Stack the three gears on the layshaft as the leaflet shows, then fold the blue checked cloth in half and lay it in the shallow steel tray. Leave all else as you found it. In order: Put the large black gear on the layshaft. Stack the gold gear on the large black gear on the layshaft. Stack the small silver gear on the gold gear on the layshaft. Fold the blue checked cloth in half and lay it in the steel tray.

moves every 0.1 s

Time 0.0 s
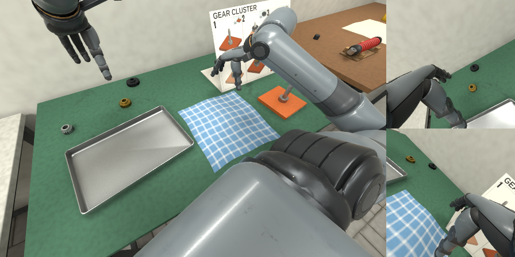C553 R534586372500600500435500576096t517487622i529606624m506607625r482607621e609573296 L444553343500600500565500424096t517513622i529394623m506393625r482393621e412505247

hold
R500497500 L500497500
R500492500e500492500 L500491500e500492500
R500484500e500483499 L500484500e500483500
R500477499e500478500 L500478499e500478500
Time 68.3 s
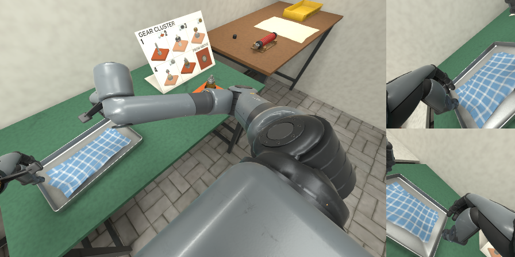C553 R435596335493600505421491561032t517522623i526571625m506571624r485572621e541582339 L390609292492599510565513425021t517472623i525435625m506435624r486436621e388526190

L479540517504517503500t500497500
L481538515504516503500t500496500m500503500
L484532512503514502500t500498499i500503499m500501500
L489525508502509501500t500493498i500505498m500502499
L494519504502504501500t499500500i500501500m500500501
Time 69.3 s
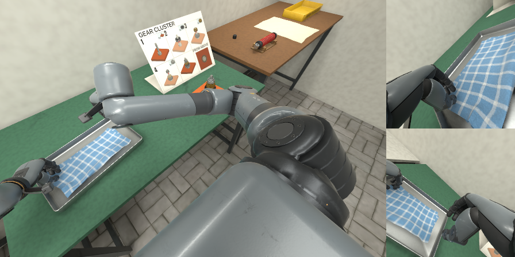C553 R435596335493600505421491561032t517522623i526571625m506571624r485572621e540582340 L381632300491598517544519413007t517463622i525439625m506439624r486438621e384538198

Lt500507502
L499507499t500508502
Lt500509502
Lt500510502
L499506499t500511503
L499503499t500512503
L499502500t500512503
L497503502t500512502
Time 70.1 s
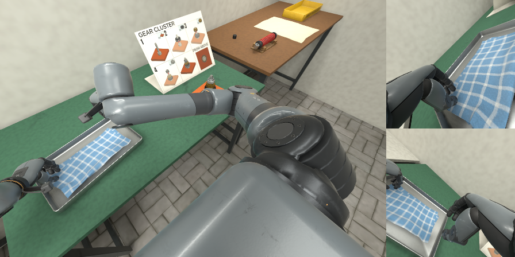C553 R435597335493600505421491561032t517522623i526571625m506571624r485572621e541582339 L381632300491598517544519413012t517467623i525438625m506438624r486438621e384538198

L494503505t500511502
L493504507
L492505508t499506501
L491506508t499502500
L492506507t499500500
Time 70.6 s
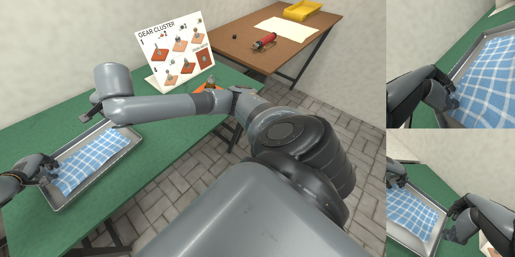C553 R435596335493600505421491561032t517522623i526571625m506571624r485572621e540582340 L378631304491598517545519412020t517475625i525438625m506438624r486438621e384538202

L493506506t500498500
L494502505t500498500e500500506
L496494502500498500500t500497500e501493502
L499484500500497500500t500503500i500495500m500495500r500496500
L502474498499496499500t500507499i501491499m500491500r499491500
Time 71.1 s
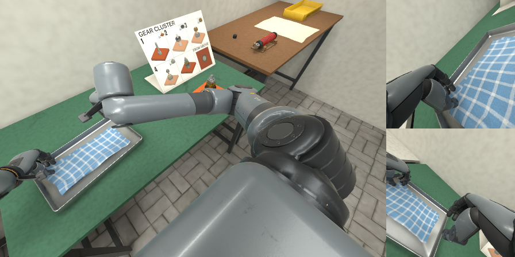C553 R436596335493600505421492561032t517522623i526571625m506571624r485572621e541582339 L376628306491598516547518413018t516472624i525438625m506437624r486437621e385535203

L506470492498495499500t501506499
L512468484498494499500i501495500m500495500
L516467477498493498500
L519466473498493498500
L519467473498493498500
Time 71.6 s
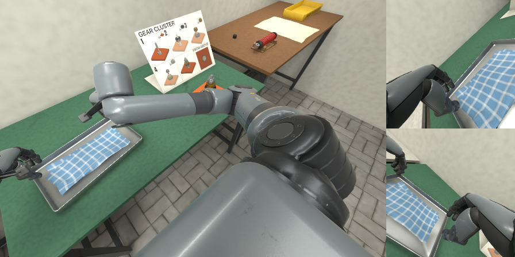C553 R435596335493600505421491561032t517522623i526571625m506571624r485572621e541582339 L383611296492599512557514419032t517478623i526429625m506429624r485429621e388526191

L517471477497494499500
L513477482497495499500
L509485488498496499500
L505492493
L502496497
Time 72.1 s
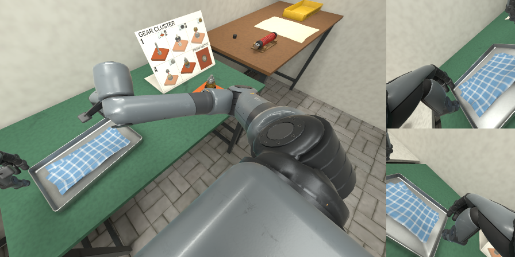C553 R435596335493600505421491561032t517522623i526571625m506571624r485572621e541582339 L389600287493599508564511424032t517478623i526429625m506429624r485429621e391522182

hold
hold
L499509502500502498500t500501500i500498500m500498500r500498500
L498518504500505497500t500505500i501495500m500495500r500495500
L497528506500508497500
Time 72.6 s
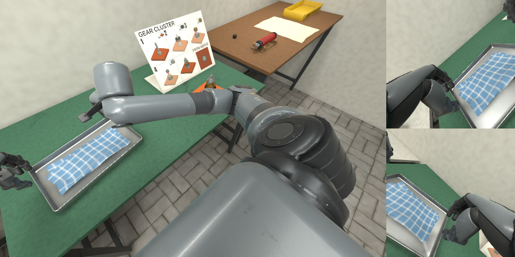C553 R435596335493600505421491561032t517522623i526571625m506571624r485572621e541582339 L389603288496600508561509421035t517479623i526427625m506427624r485427621e391523183

L496535508500510496500e493508514
L496539509500511495500e492510516
L496538509501511495500e493511518
L497532506501509496500
L498523504500506497500
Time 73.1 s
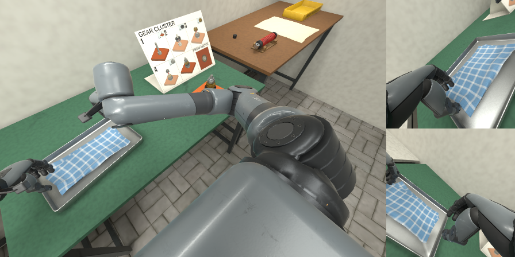C553 R436596335493600505421491561032t517522623i526571625m506571624r485572621e541582339 L387622292505600508546505411042t517482623i526424625m506424624r485424621e387529191

L500517502
L500515500
L500513500501500500500
L500513500
L500511500
